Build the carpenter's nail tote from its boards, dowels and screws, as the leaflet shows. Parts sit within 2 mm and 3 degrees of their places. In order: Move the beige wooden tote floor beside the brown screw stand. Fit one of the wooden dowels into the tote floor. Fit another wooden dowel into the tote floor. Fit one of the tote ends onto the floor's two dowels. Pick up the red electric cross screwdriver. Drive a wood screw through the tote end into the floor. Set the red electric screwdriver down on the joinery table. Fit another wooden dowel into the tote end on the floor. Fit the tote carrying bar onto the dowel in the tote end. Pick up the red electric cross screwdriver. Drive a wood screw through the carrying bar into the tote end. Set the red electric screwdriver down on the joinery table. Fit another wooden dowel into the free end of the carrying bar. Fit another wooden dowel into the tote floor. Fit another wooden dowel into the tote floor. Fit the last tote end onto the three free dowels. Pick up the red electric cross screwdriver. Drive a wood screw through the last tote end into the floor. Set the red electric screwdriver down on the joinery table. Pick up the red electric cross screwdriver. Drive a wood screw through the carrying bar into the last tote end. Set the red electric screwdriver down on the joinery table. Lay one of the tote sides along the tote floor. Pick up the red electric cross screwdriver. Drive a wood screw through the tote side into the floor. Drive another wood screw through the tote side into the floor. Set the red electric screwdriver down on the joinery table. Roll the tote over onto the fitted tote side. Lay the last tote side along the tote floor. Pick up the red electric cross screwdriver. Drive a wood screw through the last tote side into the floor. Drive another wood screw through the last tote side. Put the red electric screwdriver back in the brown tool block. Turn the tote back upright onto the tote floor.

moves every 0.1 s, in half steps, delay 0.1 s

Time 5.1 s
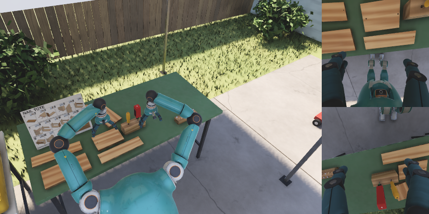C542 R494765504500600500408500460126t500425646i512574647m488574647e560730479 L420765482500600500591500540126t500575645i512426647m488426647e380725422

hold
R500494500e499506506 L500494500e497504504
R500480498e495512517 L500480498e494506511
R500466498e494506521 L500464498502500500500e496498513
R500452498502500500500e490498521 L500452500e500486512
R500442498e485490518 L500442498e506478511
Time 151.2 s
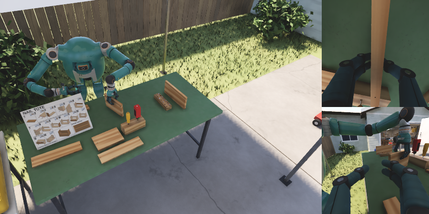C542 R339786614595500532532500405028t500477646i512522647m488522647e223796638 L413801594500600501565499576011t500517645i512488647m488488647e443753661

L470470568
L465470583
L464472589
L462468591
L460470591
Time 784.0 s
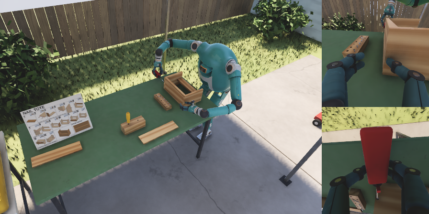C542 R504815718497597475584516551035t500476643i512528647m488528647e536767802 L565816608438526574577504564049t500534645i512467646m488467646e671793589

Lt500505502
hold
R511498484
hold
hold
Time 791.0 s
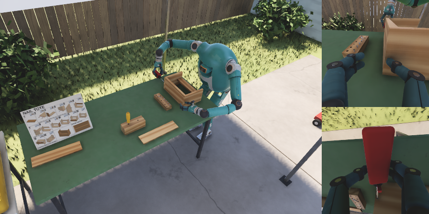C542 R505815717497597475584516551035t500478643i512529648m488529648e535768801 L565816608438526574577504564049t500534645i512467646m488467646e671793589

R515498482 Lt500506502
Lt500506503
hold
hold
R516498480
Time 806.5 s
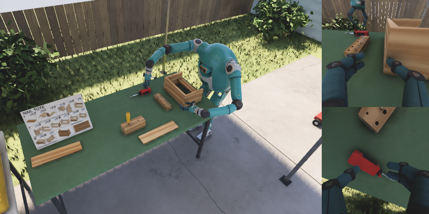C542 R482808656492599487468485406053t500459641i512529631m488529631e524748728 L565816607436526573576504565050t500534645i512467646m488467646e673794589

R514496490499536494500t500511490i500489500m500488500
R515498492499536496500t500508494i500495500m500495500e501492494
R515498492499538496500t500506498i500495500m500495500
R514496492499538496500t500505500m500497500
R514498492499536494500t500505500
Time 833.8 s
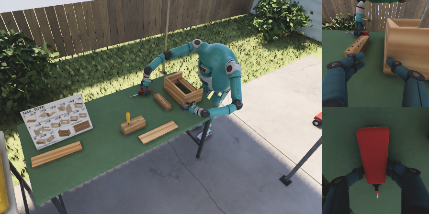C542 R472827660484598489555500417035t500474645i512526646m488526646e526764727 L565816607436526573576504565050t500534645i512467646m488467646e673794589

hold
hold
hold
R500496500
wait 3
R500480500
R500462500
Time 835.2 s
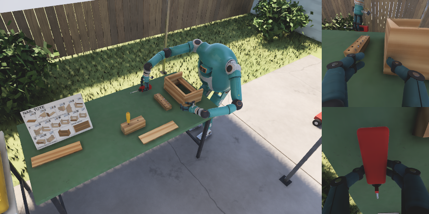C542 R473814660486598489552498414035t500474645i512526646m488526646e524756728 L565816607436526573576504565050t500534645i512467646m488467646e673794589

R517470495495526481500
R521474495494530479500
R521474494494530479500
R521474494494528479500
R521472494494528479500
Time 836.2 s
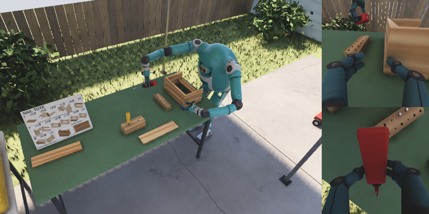C542 R484801657516595472499472404035t500474645i512526646m488526646e523755731 L565816607436526573576504565050t500534645i512467646m488467646e673794589

R519476497483526481500
R519476495481526481500
R519476497481524481500e492514545
R519478497483524479500e495512540
R521478497484522475500
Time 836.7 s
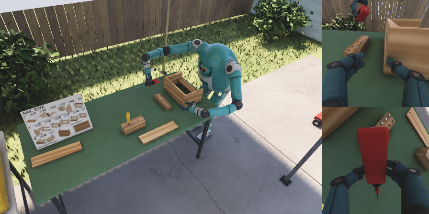C542 R490794656524585453471460413035t500474645i512526646m488526646e521759743 L565816607436526573576504565050t500534645i512467646m488467646e673794590

R521478495484520473500
R519478497486520473500
R519476495486518473500
R519478495485518471500
R519480495485520471500
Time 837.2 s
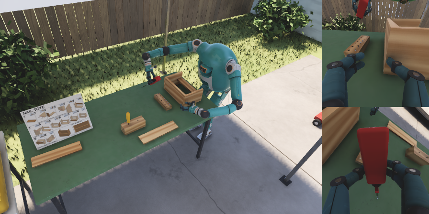C542 R495788654533571437446460426035t500474645i512526646m488526646e521765749 L565816607436526573576504565050t500534645i512467646m488467646e673794590

R519480497486520473500
R519478497487518471500
R521478495487516469500
R521478495487514469500
R519478495487510469500
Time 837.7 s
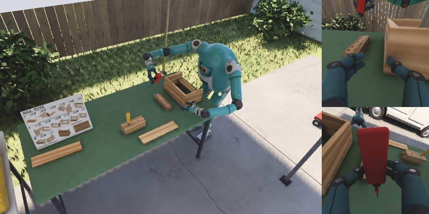C542 R501782653538552424424470442035t500474645i512526646m488526646e523772756 L565816607436526573576504565050t500534645i512467646m488467646e673794590

R519478495487510467500e506520515
R521480495488510465500
R521480495490510466500
R519480495489510468500
R519488495489510472500
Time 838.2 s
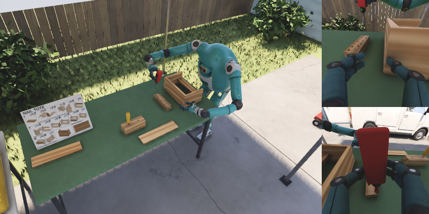C542 R506776651543531415413490452035t500474645i512526646m488526646e525778760 L565816607436526573576504565050t500534645i512467646m488467646e673794589

R517502497490508474500t500539479i500467486
R511518498494504485500
R504528499497502495500
R500520500
hold
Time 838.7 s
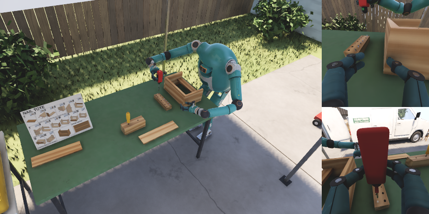C542 R509779651543519412410501457035t500474645i512526646m488526646e528785762 L565816607436526573576504565050t500534645i512467646m488467646e673794589

hold
hold
R502508500502500502500
R504518501
R504522501
R502518500502500500500
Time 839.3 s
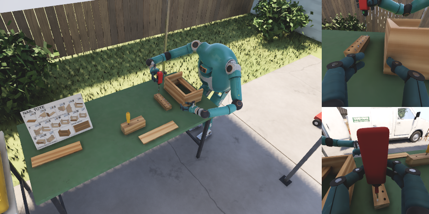C542 R510782651542520412410500457035t500474645i512526646m488526646e528786762 L565816607436526573576504565050t500534645i512467646m488467646e673794589

R500512500
R502506498
R502504498
R502504498
R500506500
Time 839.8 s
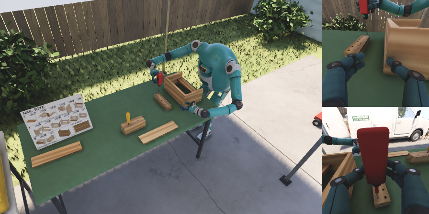C542 R510785650542521412410500457035t500474645i512526646m488526646e529787762 L565816607436526573576504565050t500534645i512467646m488467646e673794589

R500506500
R500508500
R500510500
hold
R500510502
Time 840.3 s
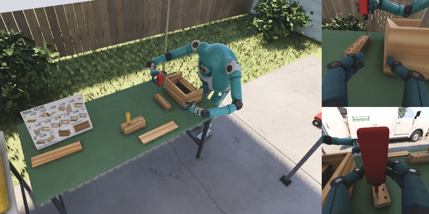C542 R510786650542520412410500457035t500474645i512526646m488526646e529788761 L565816607436526573576504565050t500534645i512467646m488467646e673794590

hold
hold
hold
hold
hold
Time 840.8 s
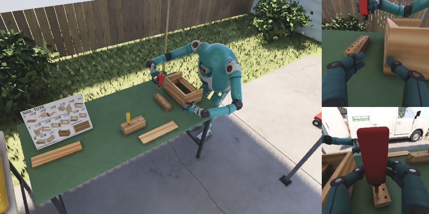C542 R510786650542520412410500457035t500474645i512526646m488526646e529788762 L565816607436526573576504565050t500534645i512467646m488467646e673794590

R498496500
R498484500
R500474500
R500466500
R500468500e491480503
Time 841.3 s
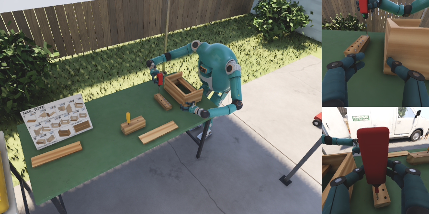C542 R510783650542521412410500457035t500474645i512526646m488526646e528786762 L565816607436526573576504565050t500534645i512467646m488467646e673794589

R500470500
R500470500
R500470500
R500468500
R500468500
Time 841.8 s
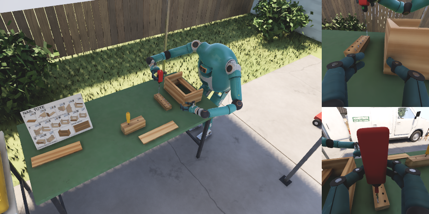C542 R510775650542521412410500457035t500474645i512526646m488526646e526781762 L565816607436526573576504565050t500534645i512467646m488467646e673794590

R500480500
hold
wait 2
R500498502
hold
hold
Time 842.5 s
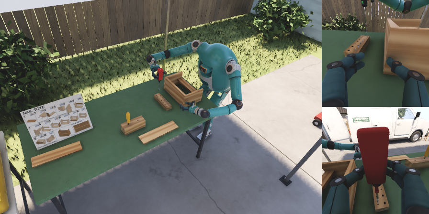C542 R510772651542521412410500457035t500474645i512526646m488526646e526780762 L565816607436526573576504565050t500534645i512467646m488467646e673794590

R500500502
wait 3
L516500503
L533500510
L547500520
L555500532
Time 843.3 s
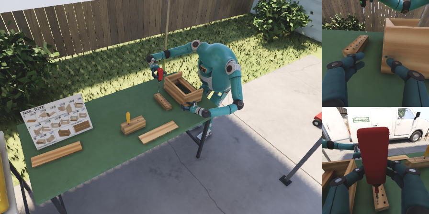C542 R510772651542521412410500457035t500474645i512526646m488526646e526780762 L570816609436526573576504565050t500534645i512467646m488467646e679793590

L560500539e566488505
L561500537
Rt500538480i500467485 L561500537500502500500
L560500539
L560500539
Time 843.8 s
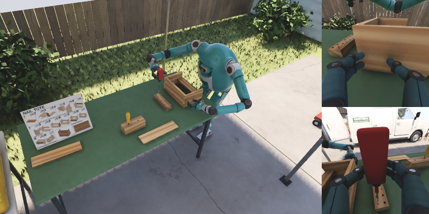C542 R510772651542521412410500457035t500474645i512526646m488526646e526780762 L586816619437526573576504565050t500534645i512467646m488467646e697790593

L561500537
L559500534e556480516
L551500533e548480514
L534500528e531488511
L515500519e511496506
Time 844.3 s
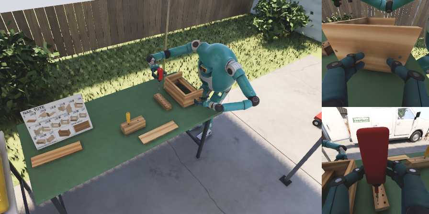C542 R510772651542521412410500457035t500474645i512526646m488526646e526780762 L601816629437526573576504565050t500534645i512467646m488467646e711786597

L504500511
hold
L500500500
hold
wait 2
R495500515500496514500
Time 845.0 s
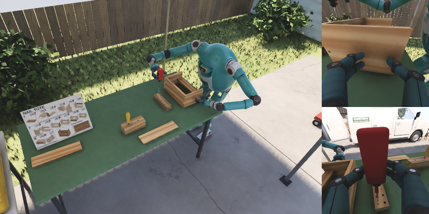C542 R510772651542521412410500457035t500474645i512526646m488526646e526780762 L602816631437526573576504564050t500534645i512467646m488467646e711786597

R491504531502492527500
R487504540502490533500
R489506543502488533500
R489506543504488535500
R489506543504488535500
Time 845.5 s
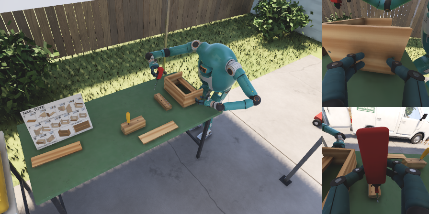C542 R507774660542533416416479450035t500474645i512526646m488526646e525776767 L602816631437526573576504564050t500534645i512467646m488467646e711786597

R489504543502488535500
R489504543502488535500
R487504542504486533500e498476524
R487504542505482531500e497474520
R487506540505482531500
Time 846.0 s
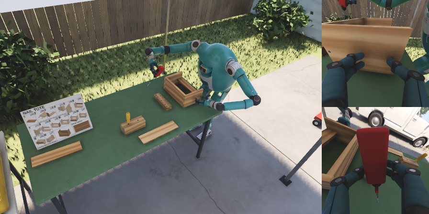C542 R503776671539549422434455440035t500474645i512526646m488526646e524771774 L602816631437526573576504564050t500534645i512467646m488467646e711786597

R489506541505482531500
R489504543504482533500
R491506543504480533500
R493506541505480529500
R493506539505480529500
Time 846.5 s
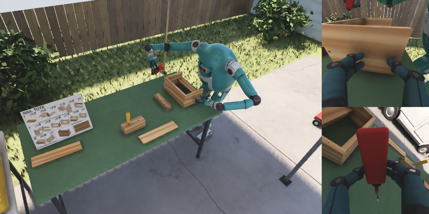C542 R500778683535563430462441428035t500474645i512526646m488526646e525767779 L602816631437526573576504564050t500534645i512467646m488467646e711786597

R495506540505478529500
R497506540507476528500
R500504538508476526500
R502506537508476526500
R502506537508474526500
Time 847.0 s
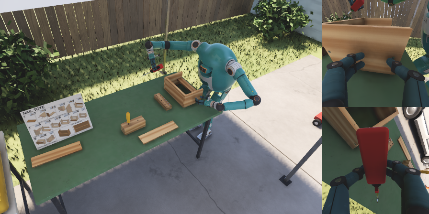C542 R499781693530575441494440420035t500474645i512526646m488526646e525763783 L602816631437526573576504564050t500534645i512467646m488467646e711786597

R501506539507474528500
R503506539508474526500
R506508538508474522500
R506506536509472520500
R504506533509472520500
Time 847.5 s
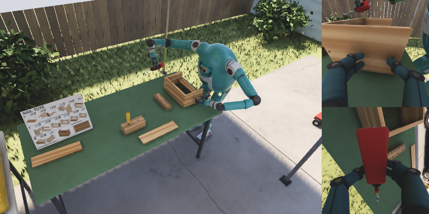C542 R500783704524585453527448419035t500474645i512526646m488526646e527760788 L602816631437526573576504564050t500534645i512467646m488467646e711786597

R503504521506482511500
hold
R500498502500500500500
hold
hold
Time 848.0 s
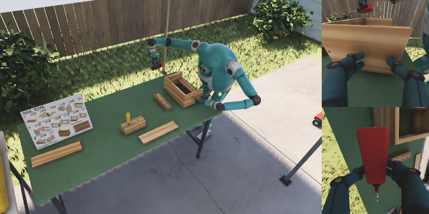C542 R500784708522588458540453421035t500474645i512526646m488526646e527759790 L602816631437526573576504564050t500534645i512467646m488467646e711786597

hold
hold
R500498498
R500500498
hold
hold
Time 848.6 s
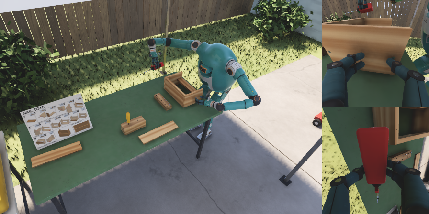C542 R500784707522588458539453421035t500474645i512526646m488526646e527759789 L602816631437526573576504564050t500534645i512467646m488467646e711786597

hold
R504500515505488509500
R507504530509476518500
R510506536508470522500
R510508536509470520500
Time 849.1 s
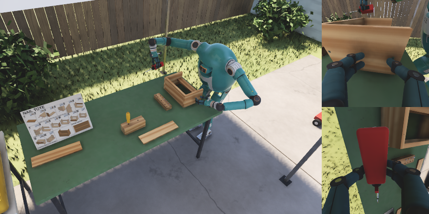C542 R501786713518592465555461426035t500474645i512526646m488526646e529758792 L602816631437526573576504564050t500534645i512467646m488467646e711786597

R510508536511470518500
R510506534512468514500e509480518
R512506535514468515500
R512508535514468515500
R514510535514468513500
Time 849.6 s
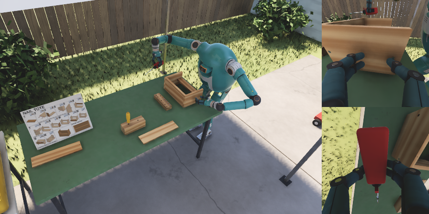C542 R504789722511597480579479443035t500474645i512526646m488526646e531753798 L602816631437526573576504564050t500534645i512467646m488467646e711786597

R517506533512468512500
R517508533512468512500
R519508534511468508500
R521508534508466501500
R522510536505464497500
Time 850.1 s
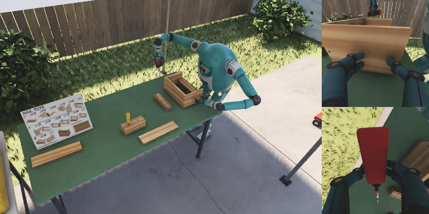C542 R508792732507599493594491468035t500474645i512526646m488526646e535749803 L602816631437526573576504564050t500534645i512467646m488467646e711786597

R526510537503464492500
R526510537503464492500
R526510535503464492500
R529510533503464492500
R526510535500466490500
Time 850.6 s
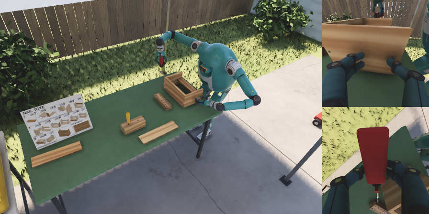C542 R516795742515599499599485502035t500474645i512526646m488526646e540744809 L602816631437526573576504564050t500534645i512467646m488467646e711786597

R525510535494468485500
R523510532491468482500
R523508530491468482500
R523508532491470482500
R523510532493470483500
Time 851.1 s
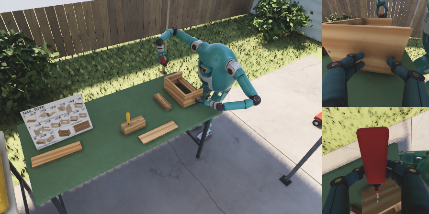C542 R522798751530595499591472532035t500474645i512526646m488526646e546738814 L602816631437526573576504564050t500534645i512467646m488467646e711786597

R523510530493470483500
R520508526492474485500
R511504516495486491500
hold
hold
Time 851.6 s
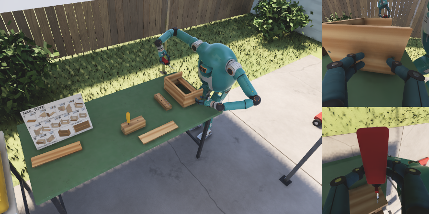C542 R527800756540592500580465549035t500474645i512526646m488526646e547741817 L602816631437526573576504564050t500534645i512467646m488467646e711786597

R500498500
hold
R502500500
R507510497502498500500
R513524496
R517532495
R521538494500498502500
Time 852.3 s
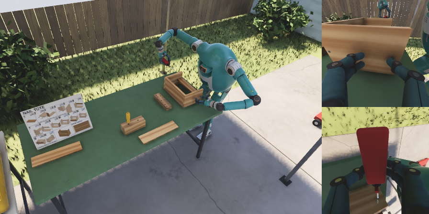C542 R528804756540592501580465549035t500474645i512526646m488526646e547743817 L602816631437526573576504564050t500534645i512467646m488467646e711786597

R522540492
R522540492502498500500e496516499
R519534493502498500500
R515526494
R509514497
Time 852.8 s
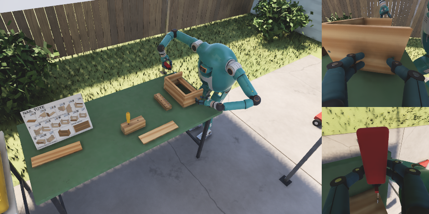C542 R534814754539592503579465550035t500474645i512526646m488526646e547748817 L602816631437526573576504564050t500534645i512467646m488467646e711786597

hold
hold
hold
R503496494
R508496489
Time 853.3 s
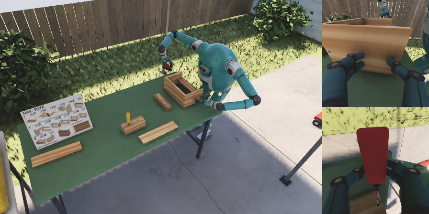C542 R535816754539592503579465550035t500474645i512526646m488526646e547748817 L602816631437526573576504564050t500534645i512467646m488467646e711786597

R509496485
R508498487t500538481i500466484
R506498489
R505500493
R503500494
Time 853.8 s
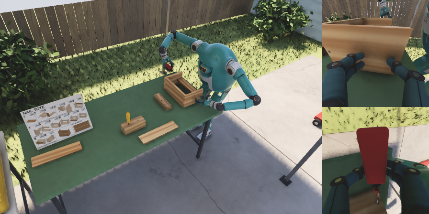C542 R537815750539592503579465550035t500474645i512526646m488526646e546751816 L602816631437526573576504564050t500534645i512467646m488467646e711786597

R503498496
R503498496
R503498494
R503498494
R503498494
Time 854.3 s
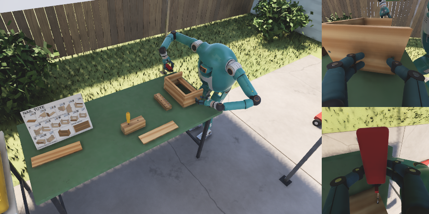C542 R538815749539592503579465550035t500474645i512526646m488526646e545752815 L602816631437526573576504564050t500534645i512467646m488467646e711786597

hold
hold
hold
R503498494 L500500502
R506498489m500466486 L497500504
R508498487 L497500504
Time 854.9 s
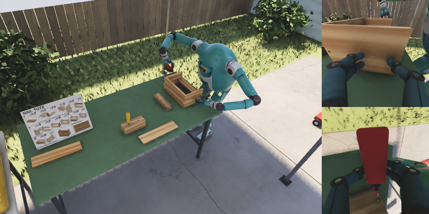C542 R538815748539592503579465550035t500474645i512526646m488526646e544753815 L602816631437526573576504564050t500534645i512467646m488467646e711786597

R508498487 L497500504
R506500491 L497500504
R503498492 L497500506
R503498494 L497500506
R505498493 L497500506
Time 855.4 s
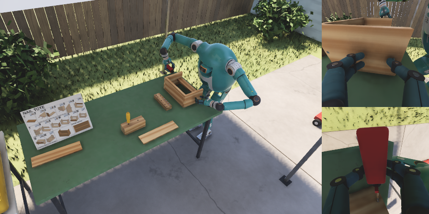C542 R540816746538592503579465550035t500474645i512526646m488526646e543755814 L601816632437526573576504564050t500534645i512467646m488467646e710786597

R508498489 L495500507
R508498487 L494500509t500501501
R508498487 L494500511
R511498486t500540477i500468487 L492500513t500503502
L491498515t500504502
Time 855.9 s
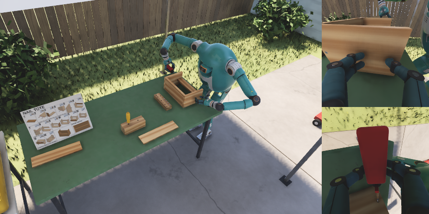C542 R540816745538592504579465550035t500474645i512526646m488526646e543756813 L601816632438526574577504564046t500531644i512467646m488467646e710786597

Lt500506502
R508498487 L491500515502498502500t500508502
Lt500509503
R508498487 Lt500510503
Lt500511503
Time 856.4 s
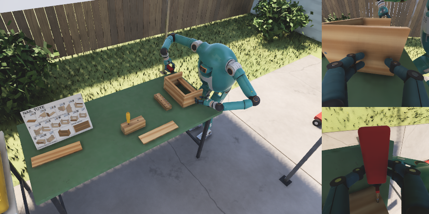C542 R540816745538593504579466550035t500475644i512527647m488527647e543756813 L601816631438526574578504563045t500530644i512467646m488467646e709787597

R510498488 Lt500511503
Lt500512503
L495500515
R509496485 Lt500512502
Lt500512502
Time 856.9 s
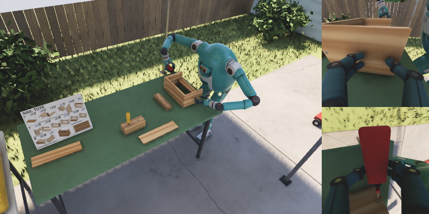C542 R541816744538593504579466550035t500476644i512527647m488527647e543756813 L601816631438526574578504563048t500532645i512467646m488467646e709786597

Lt500512502
Lt500512502
hold
R508498487
hold
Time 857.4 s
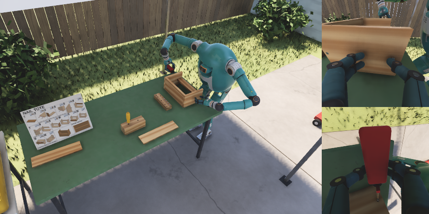C542 R541816744537593504579466550035t500476644i512528647m488528647e543756813 L601816631438526574578504563051t500535646i512467646m488467646e709786597

R510498488
hold
R508498487 Lt500507501
hold
hold
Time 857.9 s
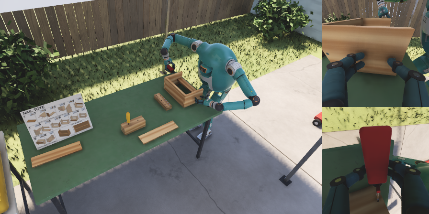C542 R541816744537593504580466550035t500476644i512528647m488528647e543756813 L601816632439526575578504563053t500537646i512467646m488467646e709786597

Lt500505501
hold
Lt500503501
Lt500502501
hold
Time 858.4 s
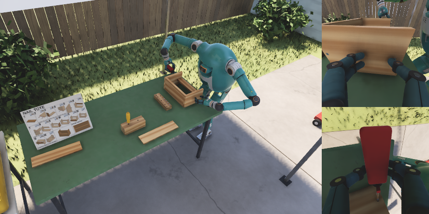C542 R541816744537593504580466550035t500476644i512528647m488528647e543756813 L601816632439526575578504563053t500537645i512467646m488467646e709787597

Lt500501502
Lt500501502
Lt500501501
Lt500501501
Lt500501501
